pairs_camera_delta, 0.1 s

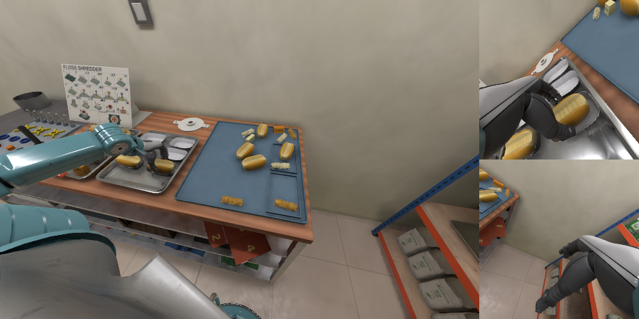R 460 93 224, 0 72 69, 52 -59 61, 96, tips 15 -12 123, 21 106 124, 4 106 125. L -315 15 639, 0 72 69, -10 69 -72, 57, tips 15 -9 124, 22 -81 125, 4 -82 125. Base. Head 32 44. Camera 493, 0 -72 -69

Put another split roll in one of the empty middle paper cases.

R: position x=+0 y=+0 z=+0 | L: position x=+0 y=+0 z=+0 grip=+2 thumb thumb_x=+0 thumb_y=+1 thumb_z=+0 index index_x=+0 index_y=-2 index_z=+0 middle middle_x=+0 middle_y=-2 middle_z=+0 | head pan=-0.2 tilt=+0.1
